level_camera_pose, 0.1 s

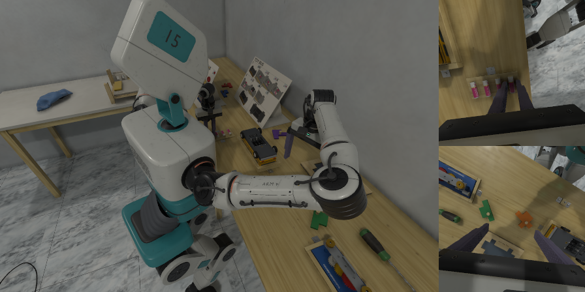R 274 572 555, 0 100 0, -61 0 79, 128. L -81 719 948, -1 100 0, -95 -1 -32, 24. Base. Camera 1506, -3 65 76, 100 5 0
R568643389500600500439500579128 L480680487499600500405499468024 B500500500

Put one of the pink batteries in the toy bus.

L480681487500600500405500468024
